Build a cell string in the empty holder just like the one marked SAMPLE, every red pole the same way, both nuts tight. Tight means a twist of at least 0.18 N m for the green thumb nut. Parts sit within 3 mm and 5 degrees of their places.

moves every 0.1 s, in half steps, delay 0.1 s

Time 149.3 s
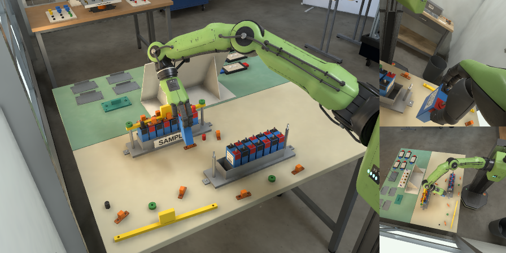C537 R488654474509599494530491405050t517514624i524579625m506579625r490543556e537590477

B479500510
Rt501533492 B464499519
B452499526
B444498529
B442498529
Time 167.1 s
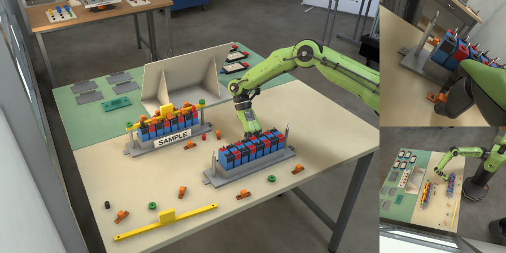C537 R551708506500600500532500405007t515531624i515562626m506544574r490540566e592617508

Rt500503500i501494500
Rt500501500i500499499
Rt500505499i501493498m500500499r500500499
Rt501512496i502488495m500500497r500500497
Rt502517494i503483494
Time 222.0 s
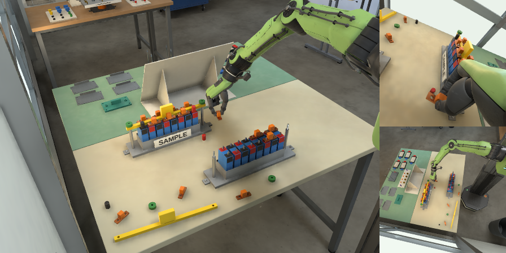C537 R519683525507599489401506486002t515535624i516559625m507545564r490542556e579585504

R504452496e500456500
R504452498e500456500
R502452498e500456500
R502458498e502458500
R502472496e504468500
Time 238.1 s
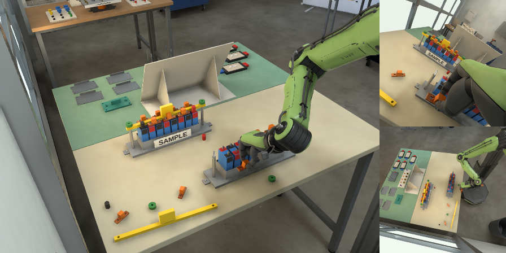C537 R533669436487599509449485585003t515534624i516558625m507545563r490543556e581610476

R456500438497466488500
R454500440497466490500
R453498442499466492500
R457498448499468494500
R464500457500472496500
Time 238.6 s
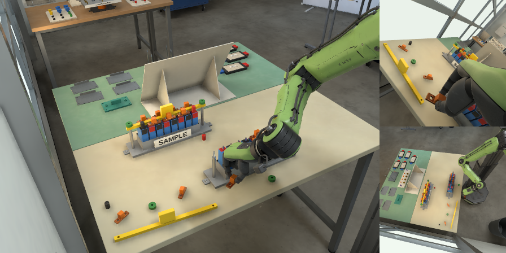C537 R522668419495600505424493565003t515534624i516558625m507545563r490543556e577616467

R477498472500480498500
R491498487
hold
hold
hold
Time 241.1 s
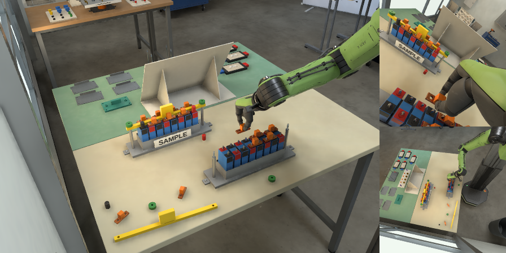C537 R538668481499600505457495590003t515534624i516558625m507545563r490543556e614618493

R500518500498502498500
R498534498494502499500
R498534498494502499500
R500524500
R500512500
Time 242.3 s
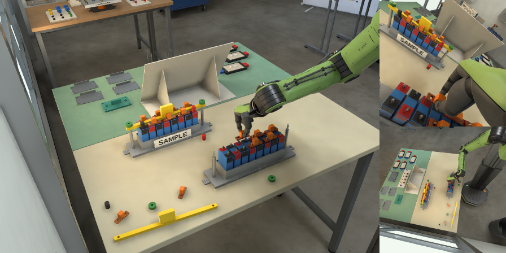C537 R537675481500600502458499591003t515534624i516558625m507545563r490543556e615621490

R500512500
R500510500
R500510500
R500510500498500500500
R500512500
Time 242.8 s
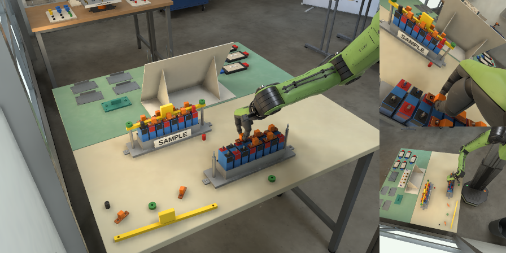C537 R538679481501600500458500591003t515534624i516558625m507545563r490543556e615622489

R500508500
R500504498
R500500498500500500500
hold
hold
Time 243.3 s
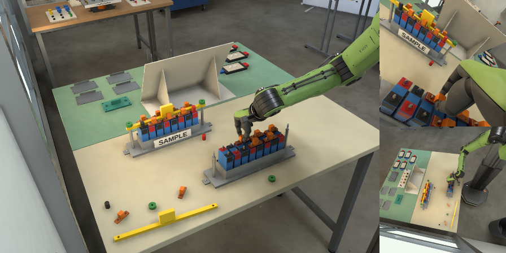C537 R538680481501600499458501591003t515534624i516558625m507545563r490543556e616622488

Rt501509497i501492497
Rt501500500i500499500
Rt500498500i500501500
Rt500497500i500502500
Rt500497500i500503500
Rt500493500i499508500m500500502r500499502
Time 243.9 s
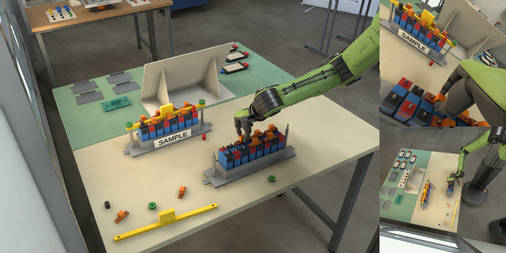C537 R538680481501600499458501591006t515531624i516560626m507545563r490543556e616622488

Rm500497504r500498506
R500500500t500496500m500500505r500497507
Rm500500504r500499506
Rm499502505r500500504
R500494500m499500506
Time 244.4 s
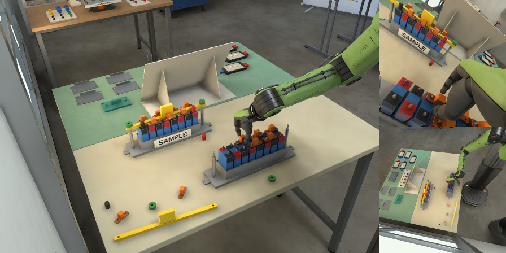C537 R538680481501600499458501591016t515525624i515569626m507544568r490540563e616622488

R500484500502500500500
R498470502506500501500
R493454509508500503500m500500501
R478456528512498505500m500500501
R459478556514496505500
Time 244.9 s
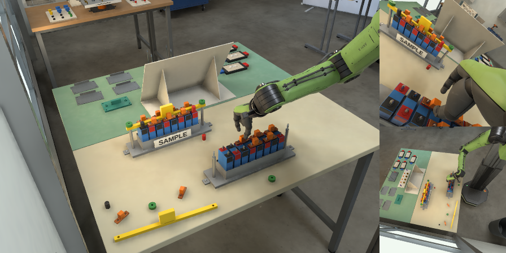C537 R537674482500600503458497591017t515524624i515569626m506544573r490541565e614620490

R451494575514496505500
R453500585514496505500r500500501
R461500582512494505500
R472498569511494505500
R484496546
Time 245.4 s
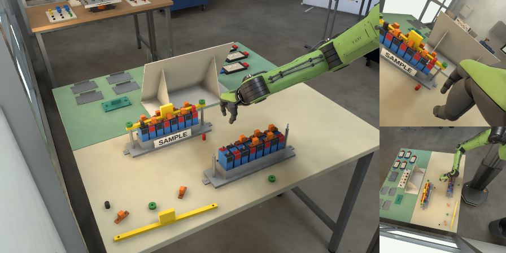C537 R525672501496599515455485588017t515524624i515569626m506544574r490541566e608613497

R496496518504500502500
hold
R500498500
hold
B503500502
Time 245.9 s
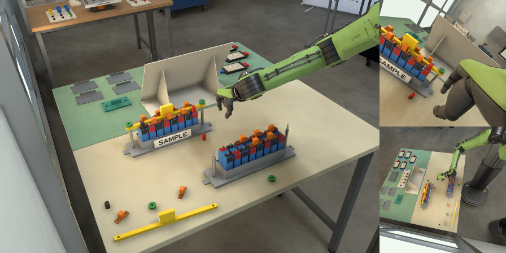C537 R523671507494598518454481587017t515524624i515569626m506544574r490541566e607611499

B512500510
B525500521
B537501532
B548502541
R491502493 B556502548
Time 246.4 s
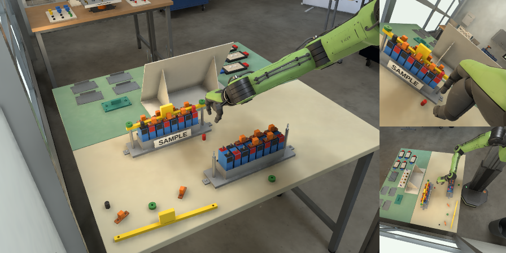C537 R509671497493598518449481584017t515524624i515569626m506544574r490541566e592611493

R497500494500498500500 B562503551
B563503554
B563503553
B559503550
B553502546
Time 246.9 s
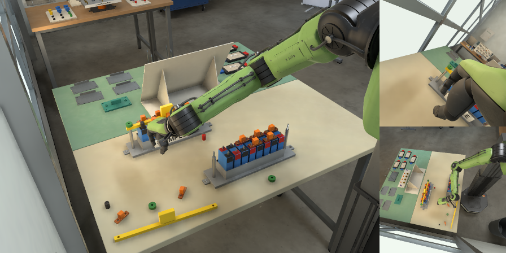C537 R462671456489598516433481572017t515524624i515569626m506544574r490541566e545611469

B544502538
B534501528
B521501517
R507498507500502500500
hold
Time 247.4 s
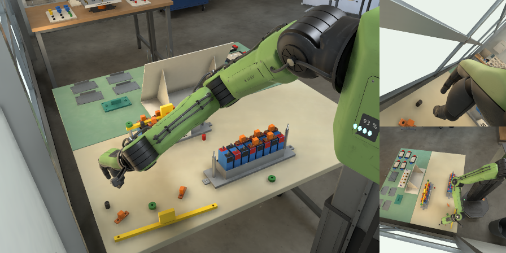C537 R435671423488598515425481563017t515524624i515569626m506544574r490541566e517611448

hold
hold
hold
hold
hold
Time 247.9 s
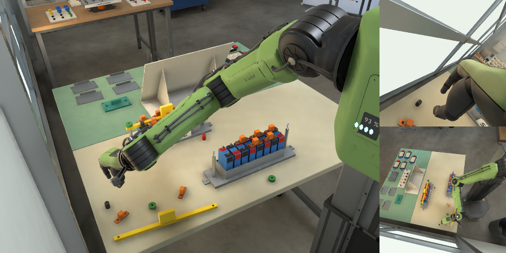C537 R436671424488598515425481564017t515524624i515569626m506544574r490541566e517611447

hold
hold
hold
R498528498496498496500
R498558498491498493500
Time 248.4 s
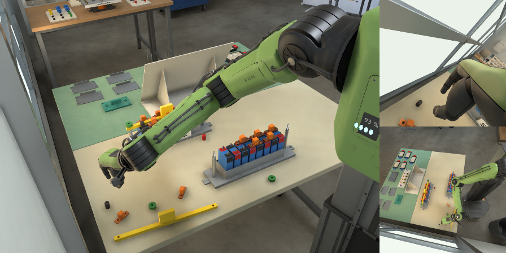C537 R436671424488598515425481564017t515524624i515569626m506544574r490541566e517611447

R500580500489498491500
R500592500489498491500
R500596500487496491500
R500592500489496491500
R500576500491498493500
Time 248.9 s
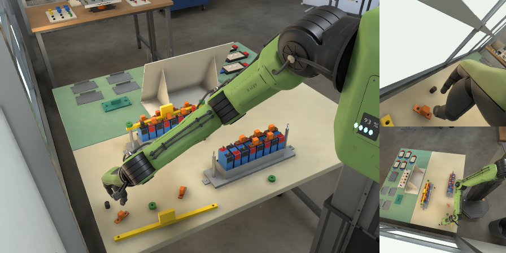C537 R436693424496600505423493563017t515524624i515569626m506544574r490541566e520620438

R500558502493500495500
R500538502496500498500
R500524502498500498500
R498510502
hold
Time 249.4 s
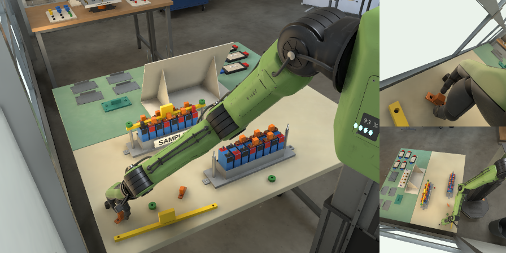C537 R436708424501600500422501562017t515524624i515569626m506544574r490541566e518625430

R502500500
R502500500
Rt500504500i500495500
Rt500505500i500494500
Rt500505500i500494500
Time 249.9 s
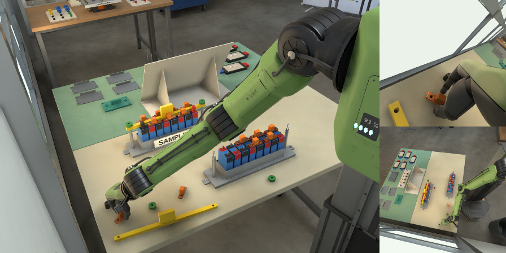C537 R436708424501600500422501562013t515527624i515566626m506544574r490541566e518625429

Rt500504500i501493500
Rt500504500i501493500
Rt500504500i501493500
Rt500500499i500497499
Rt500506498i501492497m500500499r500500499
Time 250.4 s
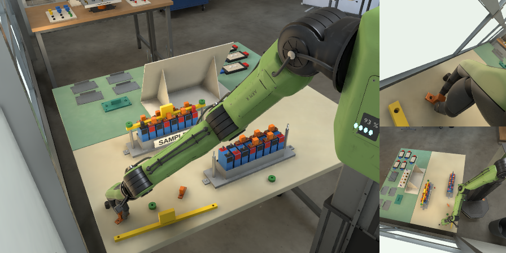C537 R436708424501600500422501562005t515531625i516559627m506544574r490541566e518625429

Rt501513496i502487495m500500497r500500497
Rt502519494i503484493
Rm500500497r500500497
Ri503484494m500500497r500500497
R500498500m500500497r500500497
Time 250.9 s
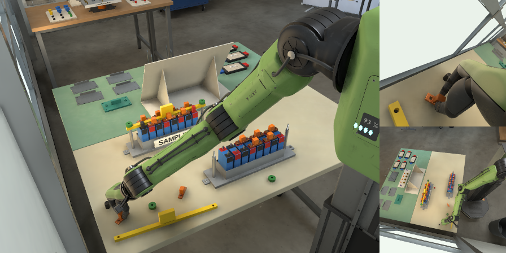C537 R436708424501600500422501562003t515532624i516557625m506544571r490541563e518625429

R500490500500500502500m500500497r500500497
R500478498502500502500
R502456498504500504500i502483493m500500497r500501497
R502436498507500505500
R504418496509502507500m500500497r500501498
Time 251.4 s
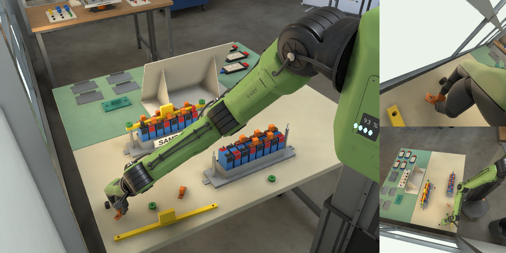C537 R436701424498600502422497562003t515533624i516557626m506544566r490541558e519624433

R504406496511502509500
R503400494511502509500m500501498r500501499
R507402491513502509500
R525414486511502507500
R546430480507504505500
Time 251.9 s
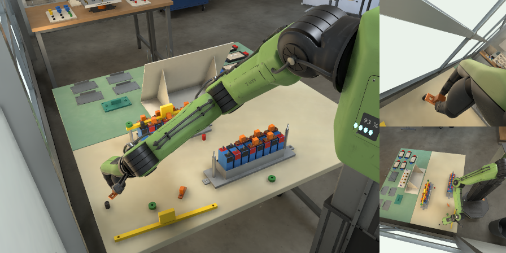C537 R437676423490599512424485563004t515532624i516557625m506545563r490543556e519614445

R570458478500504502500
R588486476496504498500
R599500481492504497500
R601502485491502495500
R602504491491502493500
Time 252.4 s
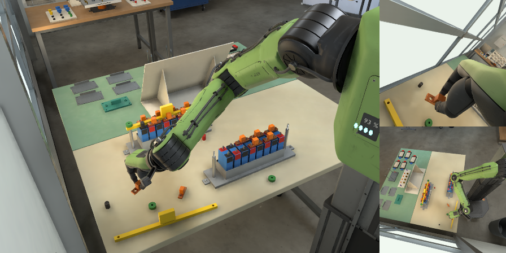C537 R459668417489599510426485566004t515532624i516557625m506545563r490543556e524607454

R600504497491504493500
R585504502493504493500
R564504502493504495500
R538504501496502496500
R514502499
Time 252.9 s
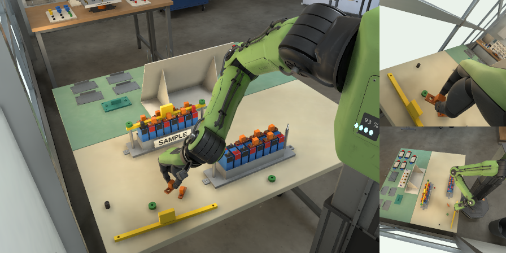C537 R480668417494600504427493568004t515532624i516557625m506545563r490543556e532600462

hold
hold
hold
B499500499
B494500491
